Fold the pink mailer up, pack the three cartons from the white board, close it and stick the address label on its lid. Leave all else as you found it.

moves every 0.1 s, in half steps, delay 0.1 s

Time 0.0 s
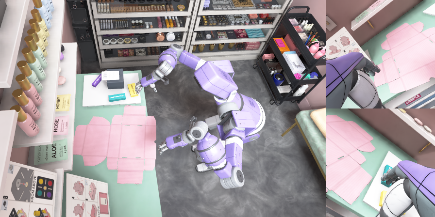C558 R498809475500600500401500485096t515488623i521606624m504606625r487607622e543791546 L533789372500600500599500515096t515512623i521394624m504394625r487393622e603780331

hold
R500494500 L500494500
R500478500e500486497 L503480500e484502502
R503462500e503474495 L503462500e472502507
R502450499e503464495 L500450500e469490509
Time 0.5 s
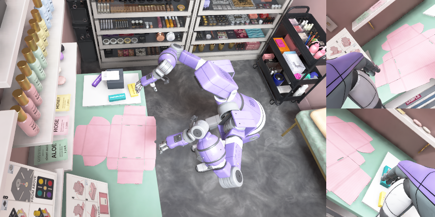C558 R498806475500600500401500485096t515488623i521606624m504606625r487607622e543789545 L533786373500600500599500515096t515512623i521394624m504394625r487393622e601780332

R500454500e503462495 L500454500500500500500e475484510
R498460501500500500500e505466496 L500462500e482482509
R500460500e506462498 L498462501e483478508
R500462500e506462498 L498460501e482478509
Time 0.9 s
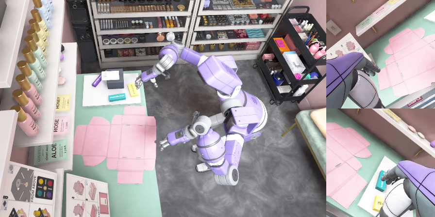C558 R498796475500600500401500485096t515488623i521606624m504606625r487607622e544781544 L533776372500600500599500515096t515512623i521394624m504394625r487393622e596777334

R500470500e507464499 L497468500e485484510
R497484500e504478499 L497484500e488496507
Le489506506
R500502500
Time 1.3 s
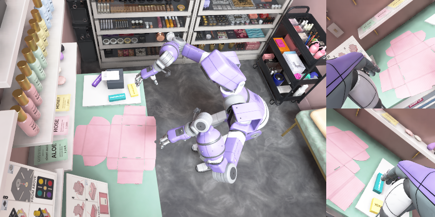C558 R498790475500600500401500485096t515488623i521606624m504606625r487607622e545774544 L533770372500600500599500515096t515512623i521394624m504394625r487393622e593774336

hold
hold
hold
B502502500
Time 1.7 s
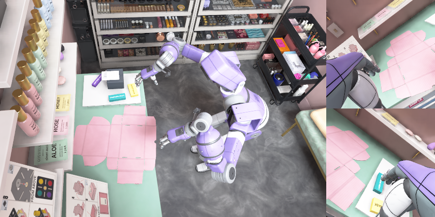C558 R498791475500600500401500485096t515488623i521606624m504606625r487607622e545774544 L533770373500600500599500515096t515512623i521394624m504394625r487393622e592775336

B507507501
B513514502
B519520502
B525525502
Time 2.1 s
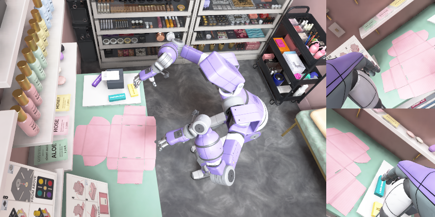C558 R495791470500600499401500485096t515488623i521606624m504606625r487607622e542774540 L530770368500600500599500515096t515512623i521394624m504394625r487393622e590775333

B529530503
L498502497 B531532504
B532533504
B532533504
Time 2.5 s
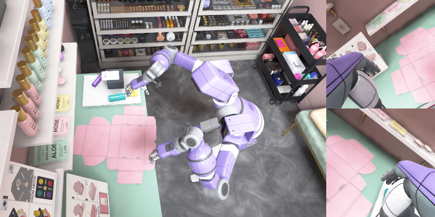C558 R484791453500600500401500484096t515488623i521606624m504606625r487607622e531774525 L520770351500600500599500516096t515512623i521394624m504394625r487393622e581775318

B530532503
B527528503
B524525503
B518519502
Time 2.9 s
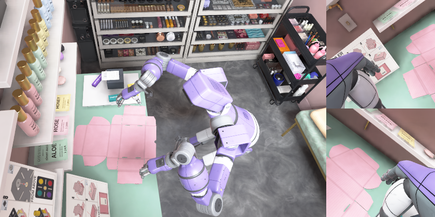C558 R473791436500600500402500483096t515488623i521606624m504606625r487607622e519774508 L510770334500600500599500517096t515512623i521394624m504394625r487393622e571775302

B512512501
B506505501
hold
hold
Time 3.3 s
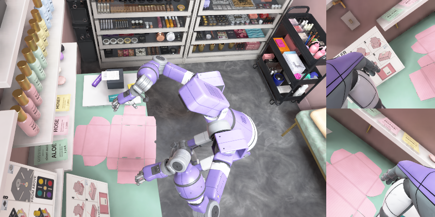C558 R469791430500600500402500482096t515488623i521606624m504606625r487607622e514774501 L507770329500600500598500518096t515512623i521394624m504394625r487393622e567775294

hold
hold
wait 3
Lt509495502i500496498m500499500
Lt540471500i502488494m500489498r500496499
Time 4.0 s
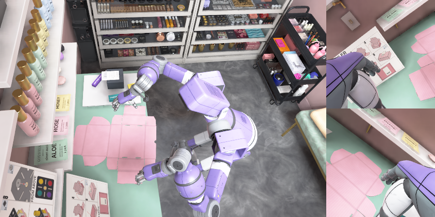C558 R469791431500600500402500482096t515488623i521606624m504606625r487607622e514774501 L507770329500600500598500518096t515512623i521394624m504394625r487393622e567775295

Lt558440485i504472483m500473493r498485494
Lt548416465i505465474m500465486r497477489
Lt506413453i504471476m500470483r496474484
Lt482440465i502486486m500484489
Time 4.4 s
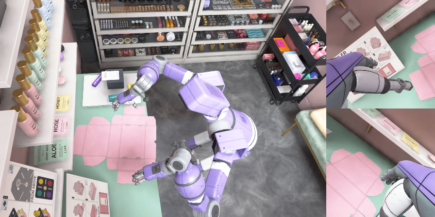C558 R469791431500600500402500482096t515488623i521606624m504606625r487607622e514774501 L507770329500600500598500518073t575457610i524371611m504368619r486379616e567775295

Lm500490490r498490492
Lm501494494r499491491
Lt494497498
R502500499 Lt497498499
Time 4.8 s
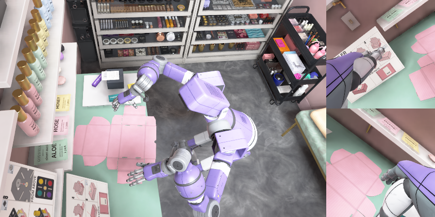C558 R469791431500600500402500482096t515488623i521606624m504606625r487607622e514774501 L507770329500600500598500518030t558398576i526357598m504349604r483359602e567775295

R502504493496498498500
R508508484491496495500 Li500500499
R513512474484496490500
R517516463477494487500 Lt501500500
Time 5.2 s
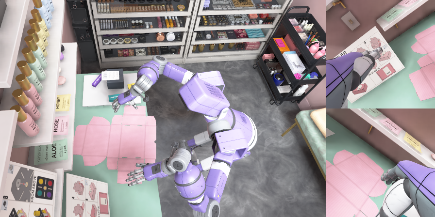C558 R470791429502600496402501481096t515488623i521606624m504606625r487607622e514775501 L507770329500600500598500518029t556396575i526357597m505347602r483355597e567775295

R522518454471492482500e502518503
R532518447464490477500e505520506 Lt501500500
R539514440458492472500e505528503 Lt499500500
R543506435452494469500e507532505
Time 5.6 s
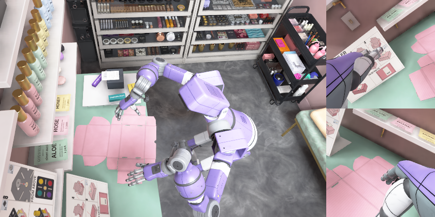C558 R476795418515596476404509474096t515488623i521606624m504606625r487607622e515779501 L507770329500600500598500518030t557397575i526357597m505347602r483355597e567775295

R547496434447496463500e508536504 Lt499500500
R550484435441498455500e510544503
R548468439436500449500e512544506
R542452446431504442500e516546508
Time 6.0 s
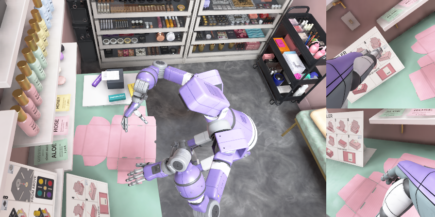C558 R487793402540571443409523465096t515488623i521606624m504606625r487607622e516787502 L507770329500600500598500518030t555396575i526357597m505347602r483355597e567774295

R530436461429508436500e520548509
R514424476424512427500e525554508
R489420496424518420500e527552509
R464420516424520415500e529550510
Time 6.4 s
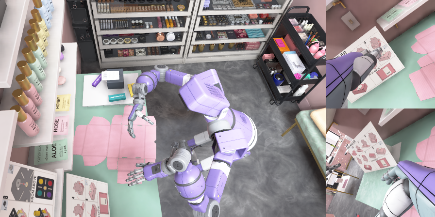C558 R494777392556508417422540452096t515488623i521606624m504606625r487607622e520798503 L507770329500600500598500518030t555396575i526357597m505347602r483355597e567775295

R441426532425522412500e528546506
R421438545425524409500e526544500
R407454554426524408500e519540495
R401474556429522408500
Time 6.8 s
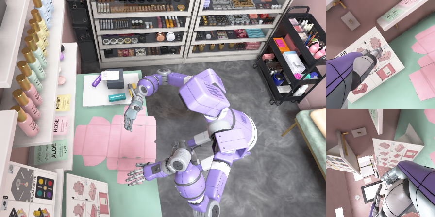C558 R481758399520433429445552435096t515488623i521606624m504606625r487607622e526808504 L507770329500600500598500518030t555396575i526357597m505347602r483355597e567774295

R400494554428518406500
R404518553428516409500
R407544554428518406500
R419572552429518408500e500520474
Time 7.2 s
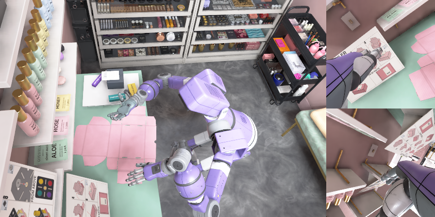C558 R457756413456413476468540414096t515488623i521606624m504606625r487607622e527815500 L507770329500600500598500518030t555396575i526357597m505347602r483355597e567775295

R432596546431520410500e502520473
R450614540435522411500e502522473
R469630535436524410500e500520474
R487636531437528415500e498516476
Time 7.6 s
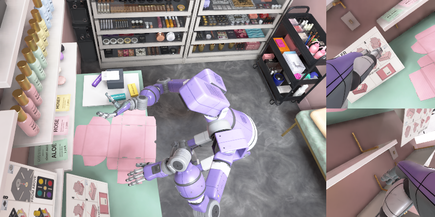C558 R440777426411461522472511405096t515488623i521606624m504606625r487607622e528819495 L507770329500600500598500518030t555396575i526357597m505347602r483355597e567774295

R498626530437534417500e494508477
R505610532434538420500e488498479
R511586533431544427500e483490482
R514562530433546436500e479484486
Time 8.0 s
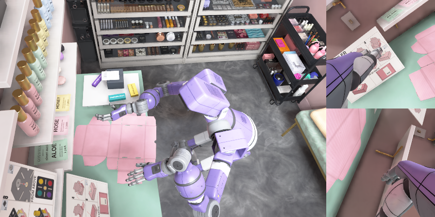C558 R439808434418535544449488415096t515488623i521606624m504606625r487607622e527821490 L507770329500600500598500518030t555396575i526357597m505347602r483355597e567774295

R516540526438546445500e477478490
R517526522443548451500e479476493
R519514518451548457500e479476493
R520508512459544461500e482478494
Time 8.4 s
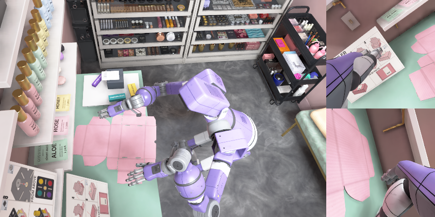C558 R444820439459584537417483447096t515488623i521606624m504606625r487607622e523817488 L507770329500600500598500518030t555396575i526357597m505347602r483355597e567774295

R522504508463540463500e483478495
R521498507468536469500e486482496
R521494507473534473500e488484497
R520494502478528476500e489484496
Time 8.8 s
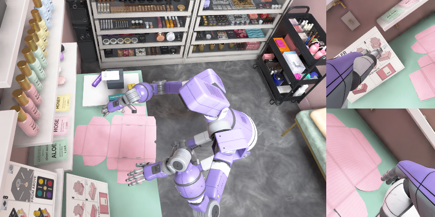C558 R450822441493598517402497478096t515488623i521606624m504606625r487607622e519813487 L507770329500600500598500518030t555396575i526357597m505347602r483355597e567775295

R515494503485524481500e492486496
R512494503488518484500e493490498
R511494501490514487500e493492498
R506496501494510492500e496494498
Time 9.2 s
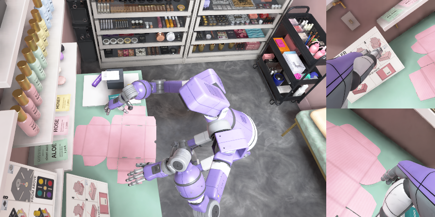C558 R455821440510599503401510496096t515488623i521606624m504606625r487607622e517810487 L507770329500600500598500518030t555396575i526357597m505347602r483355597e567775295

R503498500
hold
hold
hold
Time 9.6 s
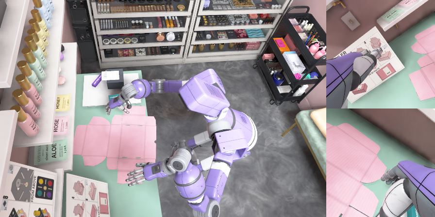C558 R456820441514599499401514501096t515488623i521606624m504606625r487607622e517809487 L507770329500600500598500518030t555396575i526357597m505347602r483355597e567775295

L473536521499506496500e502496499
L448572544499514493500e492500503
L437586553501516492500e470520514
L437586553501516492500e458532521
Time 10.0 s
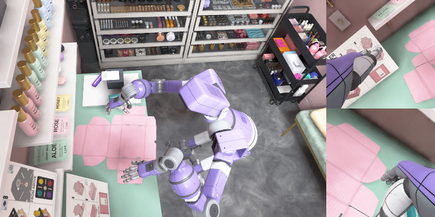C558 R456820441514599500401514500096t515488623i521606624m504606625r487607622e517810487 L500780335504600499599496511030t555396575i526357597m505347602r483355597e566774295

L439586551501516492500e454534526
L440586553501516492500
L440586553501516492500
L439584551499514493500
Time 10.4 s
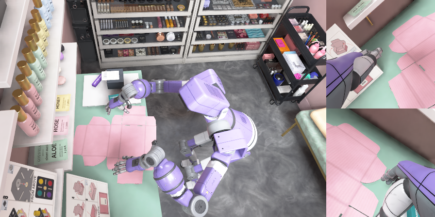C558 R456820441513599500401513500096t515488623i521606624m504606625r487607622e517810487 L487799347512599499599488499030t555396575i526357597m505347602r483355597e556782301

L437586553499514493500
L438586554501516492500
L440584553501516492500
L443578548501514494500
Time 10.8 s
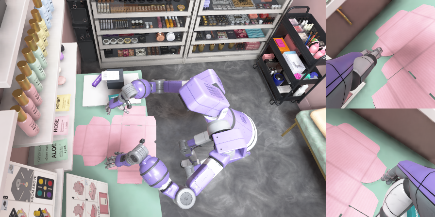C558 R456820441514599500401514500096t515488623i521606624m504606625r487607622e517810487 L474818358519598497597481488030t555396575i526357597m505347602r483355597e545790311

L464550531500510497500
L487518510
hold
hold
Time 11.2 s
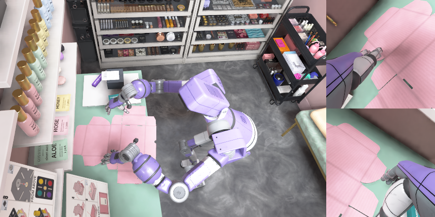C558 R456820441514599500401514500096t515488623i521606624m504606625r487607622e517810487 L468826364521598496596479482030t555396575i526357597m505347602r483355597e540794319

R499526498502500499500 L498516501
R497550500 L497534500
R497558500 L497542500
R498554501 L497538500
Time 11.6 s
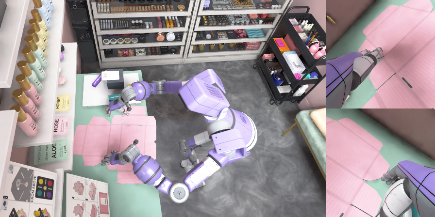C558 R455827440514599500401514500096t515488623i521606624m504606625r487607622e518812487 L467831363521598496596479482030t555396575i526357597m505347602r483355597e540795318

R500534500 L500522500
R500512500 L500508500
hold
hold
hold
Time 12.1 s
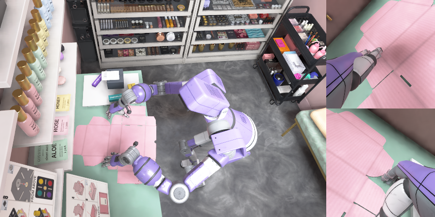C558 R455833440514599500401514501096t515488623i521606624m504606625r487607622e521815488 L467835363520598496596479482030t555396575i526357597m505347602r483355597e541798319

R500504500 L501504502
R500508500 L500508500
R500510500 L500510500
R500512500 L500512500
R500512500 L500512500
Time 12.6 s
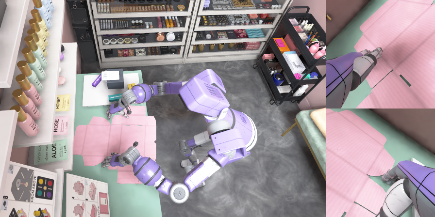C558 R455834440514599500401514500096t515488623i521606624m504606625r487607622e521816488 L467837363520598496596479482030t555396575i526357597m505347602r483355597e541799319

R500510500 L500512500
R500500500 L500496500
hold
hold
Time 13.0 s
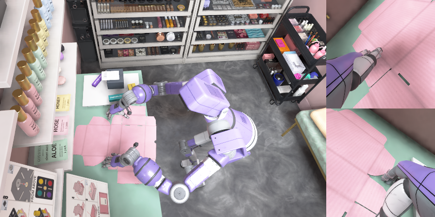C558 R455835440513599500401513501096t515488623i521606624m504606625r487607622e522817488 L467838364520598496596479482030t555396575i526357597m505346602r483355597e542799319

hold
hold
hold
R508502491 L507504512
R516506482 L515506522
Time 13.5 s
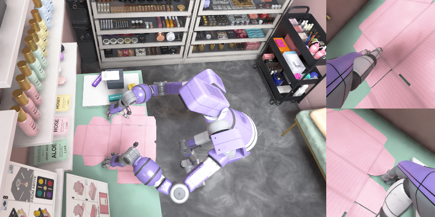C558 R455835440514599500401514501096t515488623i521606624m504607625r487607622e521816488 L467837364520598496596479482030t555396575i526357596m505347602r483355597e541799319

R523506477499498498500 L525506518500498500500
R526506474499496498500 L535504505500494500500
R528508475500492497500 L545502492500490500500
R531506475500488497500m501497501 L553502486499490498500m499500500
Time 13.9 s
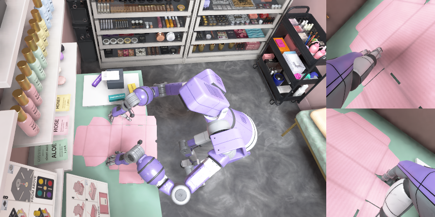C558 R460835435513599500401513499096t515488623i521606624m503609625r487607622e522818486 L474838367520598497597480485030t555396575i526357597m505346601r483355597e543801317

R534506475500488497500 L556500484499490498500
R533506477499488496500m502495502 L554500485502488499500
R533506474499488496500 L556500484502488499500
R533506474500488497500m502495502 L556502484499490498500m500501501
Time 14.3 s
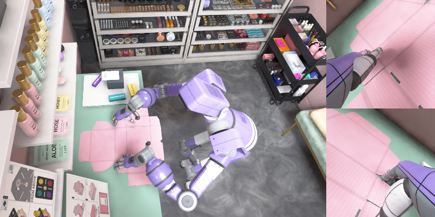C558 R466835430513599501401513491096t515488623i521606624m503608625r487607622e523820486 L486838363520598499598480494030t555396575i526357597m504346601r483355597e551802310

R534506475500486497500m501495501 L554502485499490498500
R533506477499488496500m501495501 L550500486502490499500e534494475
R520506484499492496500m501495501 L533500489e522490483
Rm501495501 L510500497499498498500
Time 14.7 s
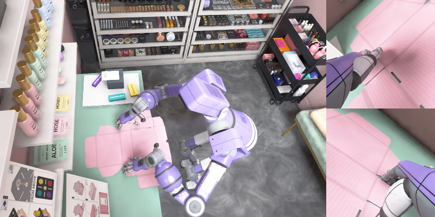C558 R472835425512599502402512483096t515488623i521606624m504607625r487607622e524822485 L498838360520598500598480501030t555396575i526357597m504346601r483355597e560802304

Lm501501501
hold
R501502502m501496501 L498498501
R495482509 L494476502
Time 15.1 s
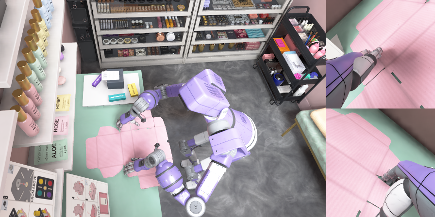C558 R473835425512599502402513482096t515488623i521606624m504606625r487607622e524822485 L498838360520598500598480501030t555396575i526357597m504347602r483355597e560801304

R491462515500494497500 L487458503503502500500
R514468499501474504500m500502500 L479474483505516506500
R545488477502452512500m499503499 L472500458508534514500m499500500
R561498464501444514500m499503499 L468514444511542517500
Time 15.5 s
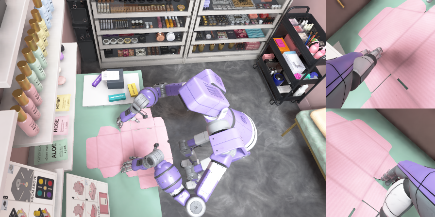C558 R474830426510599504406511469096t515488623i521606624m505604626r487607622e523819486 L494833358517598501598483492029t555396575i526357596m505347602r483355597e560799303

R564500465501442514500 L465516443512542518500
R562502466501440514500m500501500 L465518443512542518500
R564502465501440514500 L465518441511542520500
R561502464500442513500 L467516442509542518500
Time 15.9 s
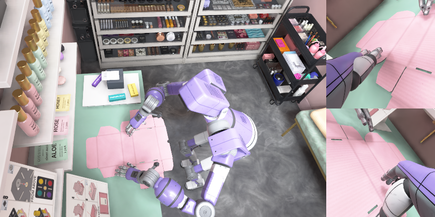C558 R488830418495600507428502431096t515488623i521606624m504606625r487607622e527822490 L486837346505600506592497460029t555396575i526357596m504347602r483355597e570799298

R562502466500440513500 L464516442509542518500
R562502466501440514500 L464518445511542520500
R562502466501442514500 L465518443511542520500
R561502467500442513500 L464518442509542518500
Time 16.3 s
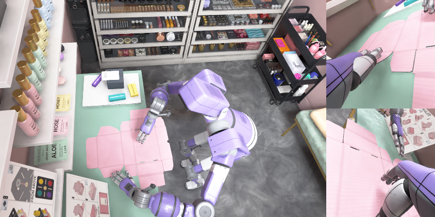C558 R501830410481598503466496406096t515488623i521606624m504606625r487607622e529823493 L478840333495599515574514434029t555396575i526357596m504347602r483355597e570801299

R559504468502442512500 L465518443509542518500
R548504474500452510500 L471516454507536515500
R538504480499462508500 L477514462504528512500
R535506483501466507500 L478514466503524510500
